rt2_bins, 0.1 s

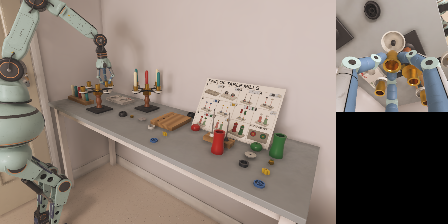R 408 -186 211, 7 -3 -100, -50 86 -6, 22, tips 0 -18 145, 17 10 146, -17 10 146. Base. Camera -345 -1303 475, 73 59 -33, 63 -77 3

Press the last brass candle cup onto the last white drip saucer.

0 128 128 128 128 128 128 201 128 128 128 128 128 128 128 128 128 128 128 128
